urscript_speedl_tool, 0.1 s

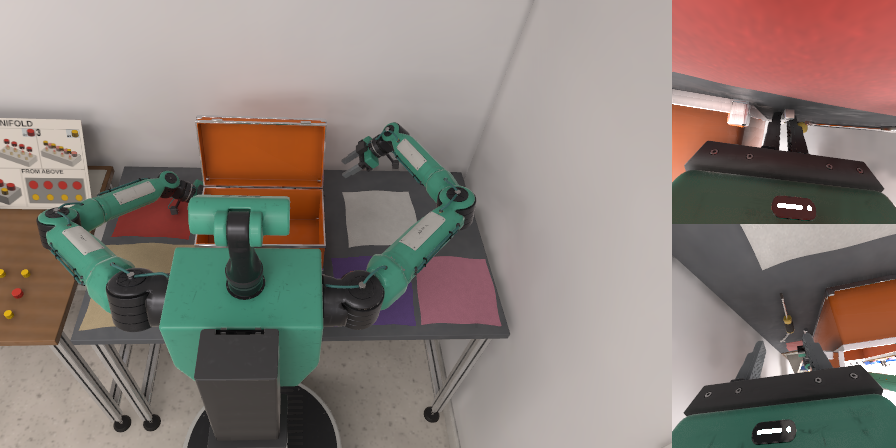R 125 1178 1231, -71 71 -1, 2 1 -100, 56. L -287 1314 1142, 85 53 6, -7 0 100, 10. Base. Camera 1329, 6 77 64, 100 -8 0

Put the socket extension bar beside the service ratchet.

speedl(in_tool([0.000, 0.000, 0.000, 0.00, 0.00, 0.00]), a=5) # right
rq_move(125) # right
speedl(in_tool([-0.012, 0.002, -0.018, 0.00, 0.00, 0.00]), a=5) # left
rq_move(254) # left
set_base([0.000, 0.000, 0.00])
